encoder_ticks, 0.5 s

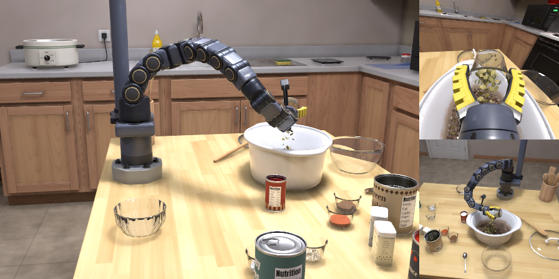R joints 4 24 28 14 51 35 42, 476 -65 965, 35 94 -3, 94 -35 1, 64. Camera 42 -1417 1256, 13 96 -27, 99 -14 0
2096,2319,2365,2210,2628,2446,2531,64

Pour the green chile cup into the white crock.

2153,2345,2319,2214,2766,2481,2490,54
